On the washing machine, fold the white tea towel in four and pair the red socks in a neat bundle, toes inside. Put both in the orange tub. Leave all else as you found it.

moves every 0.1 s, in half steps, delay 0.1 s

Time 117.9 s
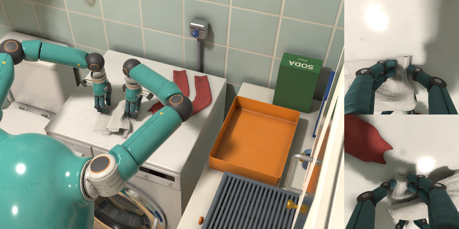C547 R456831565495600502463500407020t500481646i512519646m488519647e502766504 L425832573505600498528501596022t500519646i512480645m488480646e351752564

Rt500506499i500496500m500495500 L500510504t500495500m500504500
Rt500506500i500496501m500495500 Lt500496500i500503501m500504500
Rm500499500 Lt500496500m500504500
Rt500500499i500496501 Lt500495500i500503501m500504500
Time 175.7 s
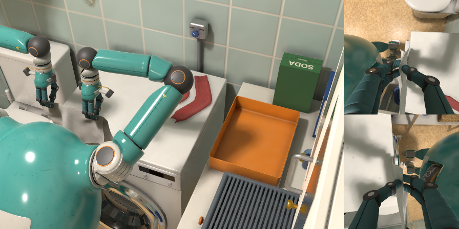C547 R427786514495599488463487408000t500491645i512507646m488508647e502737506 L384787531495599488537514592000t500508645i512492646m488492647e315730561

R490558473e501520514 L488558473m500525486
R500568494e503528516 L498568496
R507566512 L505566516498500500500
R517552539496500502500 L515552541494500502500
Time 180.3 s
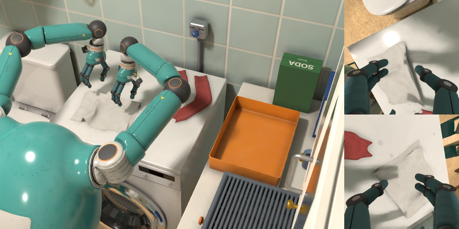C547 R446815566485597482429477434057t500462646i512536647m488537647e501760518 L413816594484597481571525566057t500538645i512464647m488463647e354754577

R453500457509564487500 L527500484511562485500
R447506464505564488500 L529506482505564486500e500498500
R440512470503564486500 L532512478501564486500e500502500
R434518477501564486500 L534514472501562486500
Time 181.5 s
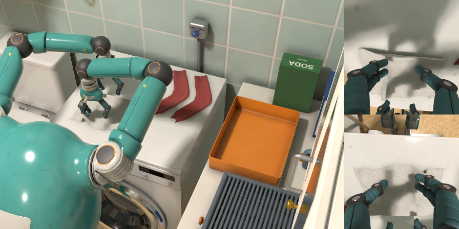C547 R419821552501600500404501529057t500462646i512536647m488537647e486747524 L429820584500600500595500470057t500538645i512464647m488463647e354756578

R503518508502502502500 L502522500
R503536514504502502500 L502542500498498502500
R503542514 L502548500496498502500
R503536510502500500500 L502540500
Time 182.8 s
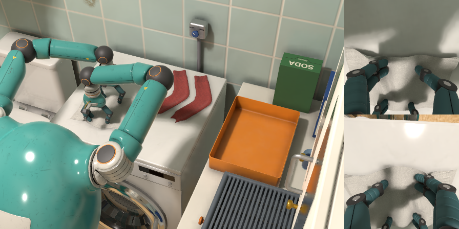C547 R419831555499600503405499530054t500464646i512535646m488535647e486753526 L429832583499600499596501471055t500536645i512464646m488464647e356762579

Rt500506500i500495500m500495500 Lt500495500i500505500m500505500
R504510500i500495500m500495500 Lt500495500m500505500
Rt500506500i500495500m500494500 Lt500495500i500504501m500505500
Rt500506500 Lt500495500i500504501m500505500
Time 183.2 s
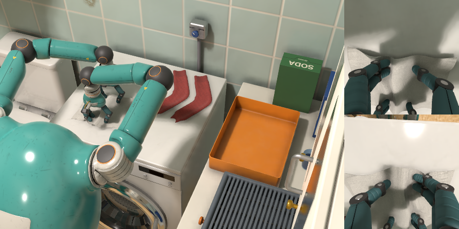C547 R419831555499600503405499530045t500469646i512532646m488530647e486753526 L429832584499600499596501471045t500530646i512468646m488468647e356763579

Rt500506500i500495501m500494500 Lt500495500i500504501m500505500
Rt500506500m500494500 Lt500495500i500505500m500505500
Rt500506499i500495500 Lt500495500i500505500m500505500
Rt500506500i500495500m500494500 Lt500495500m500505500
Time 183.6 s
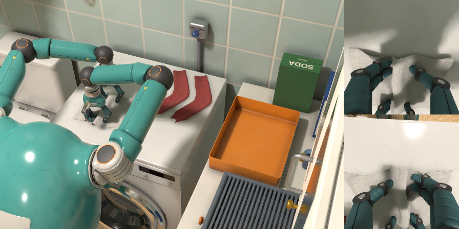C547 R419831555499600503405499530035t500474646i512529647m488525647e486753526 L429832584499600499596501471035t500524645i512472646m488472647e356762579

Rt500506500i500495500m500494500 L500508500t500495500i500504500m500505500
Rt500505500i500495500m500494499 Lt500495500i500504501m500505500
Rt500505500i500495500m500494499 Lt500495500i500504501m500505500
Rt500505500i500495500m500494500 Lt500495500i500504501m500505500
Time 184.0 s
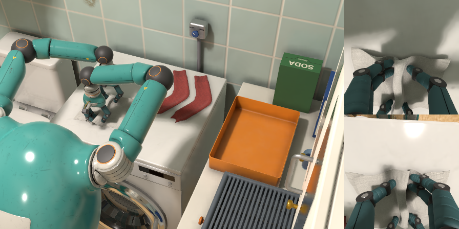C547 R419831555499600503405499530024t500481645i512525646m488519647e486753526 L429832584499600499596501471024t500518646i512476646m488477647e356762579

Rt500505500m500495500 Lt500495500i500504500m500505500
Rt500505500i500495500m500495500 L502510500t500495500i500504500m500505500
Rt500504500i500496500m500494499 Lt500494500i500504500m500505500
Rt500504501i500496501m500495500 Lt500494500m500505500
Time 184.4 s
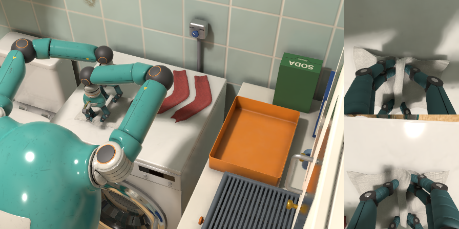C547 R419831555499600503405499530014t500487645i512521646m488515647e486753526 L429832583499600499596501471017t500514646i512479646m488480647e356762579

Rt500504500i500496501m500495500 Lt500493499i500504500m500505500
Rt500500499i500496501m500494500 Lt500498499i500504500m500503500
Rt500500499i500495500m500493499 Lm500501500
Ri500495500m500498499 L498510502498500500500i500501500
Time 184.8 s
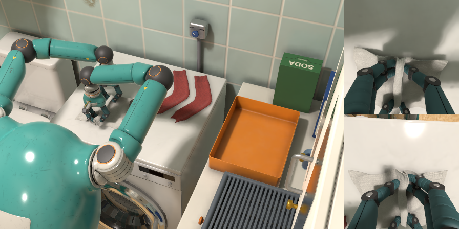C547 R419831555500600503405499530011t500487646i512517647m488512648e486753526 L429832583499600499596500471014t500512647i512480646m488481647e356763579

Rt500501500i500495500 Lt500486494i500508498m500510497
Rt500501500i500495500 Lt500475487i500517494m500518493
Rt500511495i500492497m500490496 Lt500468480i500523490m500524489
Rt500522489i500484493m500481492 Lt500472482
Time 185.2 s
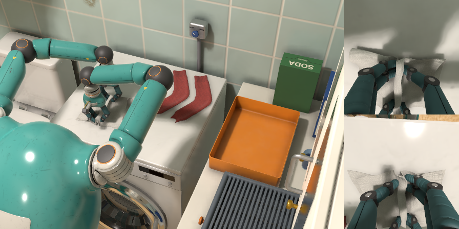C547 R419831555500600503405499530009t500486646i512513646m488511647e486753526 L429833583499600498596500471003t500505643i512485644m488486645e356763579

Rt500531481i500478489m500474487 Li500519492
Rt500529483i500480491m500476488 Lt500475484m500520491
Ri500482492
hold
L498506502
R500496496 L498492502
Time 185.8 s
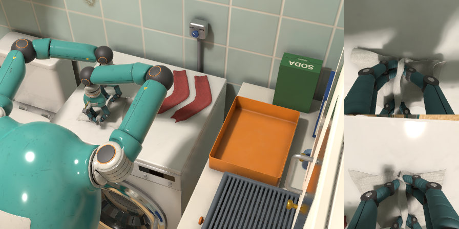C547 R420831555500600503405499530003t500488644i512509644m488509646e486753526 L429833583500600498596500471002t500505643i512485644m488487645e356763579

R502480496 L500476502
R502468498e499476492 L500462504
R502460496 L502454502
R502452496 L504448500
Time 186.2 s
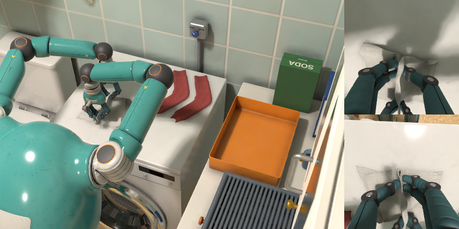C547 R420826555500600502405499530000t500490644i512508643m488507645e486751525 L429827583499600498596500471000t500504643i512486644m488487645e356761578

R506452494500500500500 L508446499
R508456495 L510450499
R506466494 L508464499
R504482496 L504480502
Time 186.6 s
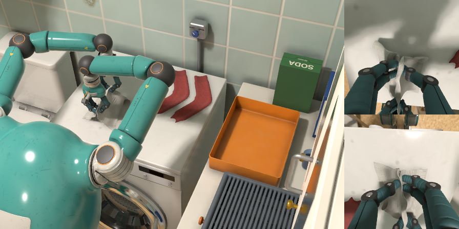C547 R422816554500600503405499530000t500490644i512508643m488507645e488745522 L431816582499600498596500471000t500504643i512486644m488487645e357755577

hold
hold
hold
R502480496 L504480500500502500500
R506460494498502500500 L508460497
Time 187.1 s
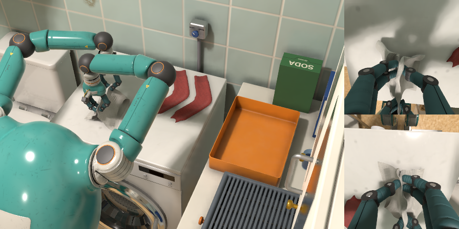C547 R422815554500600503405499530000t500490644i512508643m488507645e488745522 L431816583499600498596500471000t500504643i512486644m488487645e357755577

R509444491498504498500e505466480 L514444495500504500500
R515438489500504498500 L520438493500504500500e523466484
R529442486500504500500 L533444488500506500500
R543452481498506500500 L547452483500506500500
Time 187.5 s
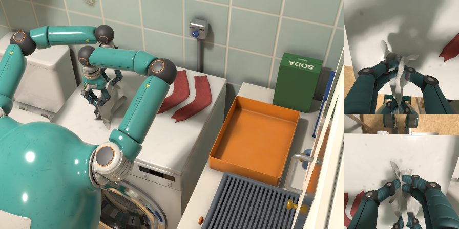C547 R425803553501600503405500532000t500490644i512508643m488507645e491738516 L434804581499600498595500468000t500504643i512486644m488487645e362748574

R551466478498506500500 L557464480500506500500
R550474476500506500500 L559472478500506500500
R543480481 L549480480
R531486486500504500500 L535484487500502500500
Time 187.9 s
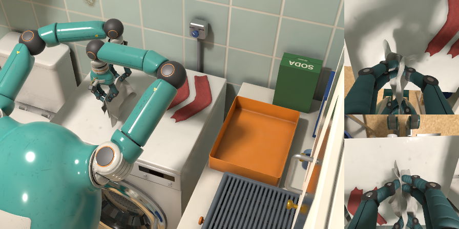C547 R434797549501600502407500536000t500490644i512508643m488507645e498737510 L445798577499600498593500464000t500504643i512486644m488488645e371747570

R515494491 L518492495500502500500
hold
hold
hold
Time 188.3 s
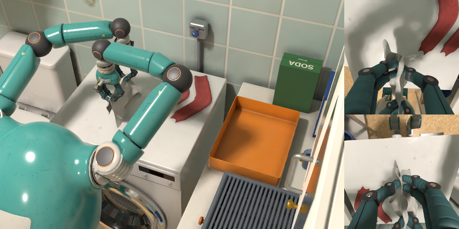C547 R438795547501600503407500538000t500490644i512508643m488507645e501736507 L449796575499600498593500463000t500504643i512486644m488488645e377746567

hold
hold
hold
hold
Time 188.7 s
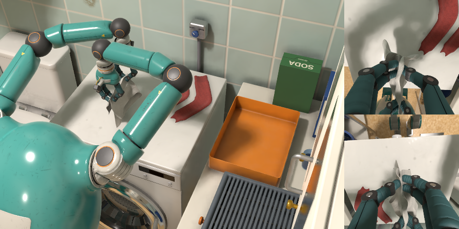C547 R438795547501600502407500538000t500490644i512508643m488507645e501736507 L449796575499600498593500463000t500504643i512486644m488488645e377746567

hold
hold
hold
hold
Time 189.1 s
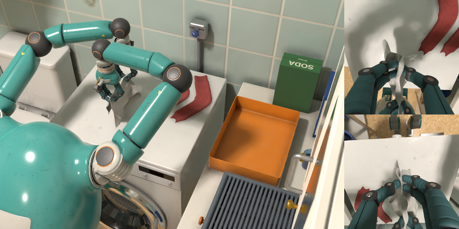C547 R438795547501600502407500538000t500490644i512508643m488507645e501736507 L449796575499600498593500463000t500504643i512486644m488488645e377746567

hold
hold
hold
hold
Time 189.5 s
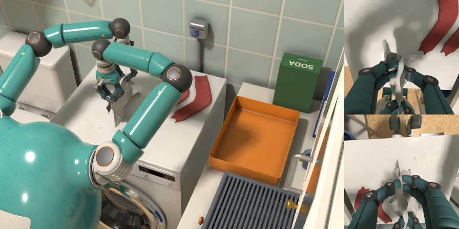C547 R438795547501600502407500538000t500490644i512508643m488507645e501736507 L449796575499600498593500463000t500504643i512486644m488488645e377746567

hold
hold
hold
hold
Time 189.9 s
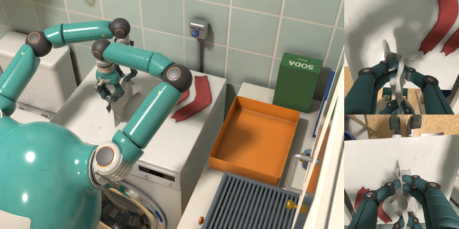C547 R438795547501600502407500538000t500490644i512508643m488507645e501736507 L449796575499600498593500463000t500504643i512486644m488488645e377746567

hold
hold
hold
hold
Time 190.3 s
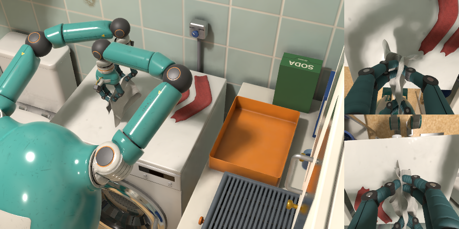C547 R438795547501600502407500538000t500490644i512508643m488507645e501736507 L449796575499600498593500463000t500504643i512486644m488488645e377746567

hold
hold
hold
R502502498493498486500 L502500500495498486500
R506504496488498471500e454480527 L504502500488496471500
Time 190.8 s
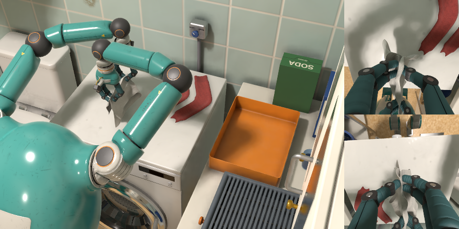C547 R438795547501600502407500538000t500490644i512508643m488507645e501736507 L449796575499600498593500463000t500504643i512486644m488488645e377746567

R506506496485496457500 L502504500483496457500
R508506493482496451500 L504506498482494451500
R512508493480496449500 L506506496480494447500
R512508493480496447500e410480534 L508506495480494447500
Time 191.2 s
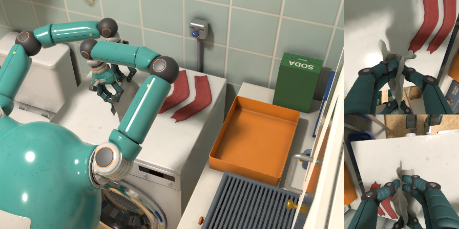C547 R441796546528596492410529534000t500490644i512508643m488507645e489733514 L451797574526596488590472467000t500504643i512486644m488488645e363751575

R512508493482496447500e402474527 L508506495480494447500
R511508491484498449500e405478521 L506506496482494449500
R510508493487498459500e419484514 L504504496485496459500
R508506495490498469500e441494510 L504504498490496471500
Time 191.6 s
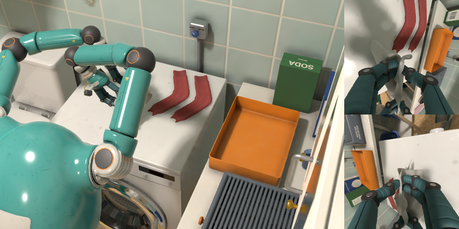C547 R444797544561577482427564526000t500490644i512508643m488507645e470729520 L454798572560577478574436477000t500503643i512486644m488488645e345764580

L504502500495498482500
R502500498
R502500498500500498500 L500498500
hold
